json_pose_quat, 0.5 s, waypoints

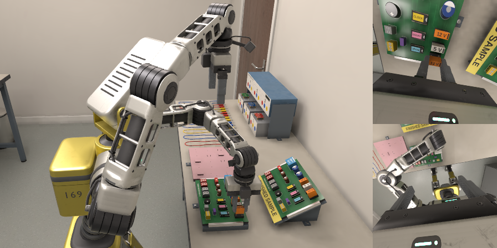R 337 52 476, 0 0 -100, 0 -100 0, 110. L 437 17 57, 0 0 -100, 100 -4 0, 28. Base. Camera 149 -753 793, 11 88 -46, 99 -12 1
{"right": {"position": [0.337, 0.052, 0.476], "rotation": [0.000, -1.000, 0.000, 0.000], "gripper": 0.110}, "left": {"position": [0.437, 0.017, 0.057], "rotation": [0.000, -0.722, -0.691, 0.002], "gripper": 0.028}, "base": [0.000, 0.000, 0.000]}

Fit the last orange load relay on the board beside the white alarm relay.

{"left": {"position": [0.437, 0.017, 0.053], "rotation": [-0.002, -0.720, -0.694, 0.001], "gripper": 0.000}}
